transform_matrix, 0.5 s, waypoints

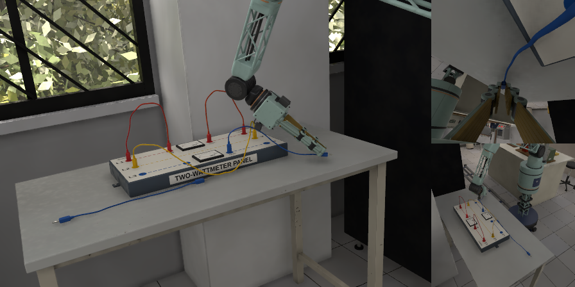R 16 -680 45, -54 52 -66, -69 -72 -1, 11. Camera 895 408 521, -40 -87 -30, -89 44 -9
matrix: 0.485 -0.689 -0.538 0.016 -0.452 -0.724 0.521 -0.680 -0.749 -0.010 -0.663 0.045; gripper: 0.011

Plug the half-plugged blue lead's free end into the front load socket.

matrix: 0.835 -0.502 -0.226 0.043 -0.435 -0.853 0.287 -0.726 -0.337 -0.141 -0.931 0.114; gripper: 0.000
